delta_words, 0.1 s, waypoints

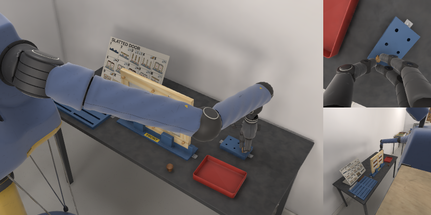R 414 1288 1243, 1 100 0, 11 -1 99, 1, tips 0 -13 176, 15 15 178, -15 7 176. Base. Camera 1331, 0 64 77, 100 0 0

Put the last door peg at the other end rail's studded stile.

R left 3 up 29 near 1 tipnear 1 close 1t500504498i500495498m500500500 B500500500
